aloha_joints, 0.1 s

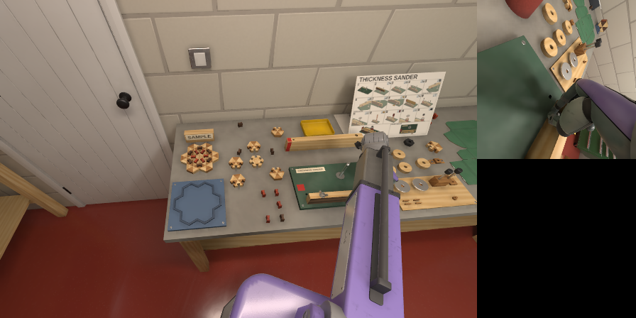R joints 8 81 143 -33 -86 55, 628 -171 47, -44 2 -90, 36 -91 -20, 0, tips 19 42 120, 18 54 120, 7 33 75, -8 29 68, -17 30 60. Torso joints 694. Base. Camera 28 196 826, 57 20 -80, 33 -94 0
[0.133, 1.413, 0.143, -0.574, -1.496, 0.955, 0.00, 0.019, 0.042, 0.120, 0.018, 0.054, 0.120, 0.007, 0.033, 0.075, -0.008, 0.029, 0.068, -0.017, 0.030, 0.060, 0.694, 0.000, 0.000, 0.000]

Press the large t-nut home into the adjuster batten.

[0.150, 1.421, 0.148, -0.532, -1.519, 0.913, 0.12, 0.015, 0.025, 0.122, 0.015, 0.070, 0.123, 0.006, 0.036, 0.087, -0.009, 0.031, 0.076, -0.018, 0.032, 0.070, 0.694, 0.000, 0.000, 0.000]
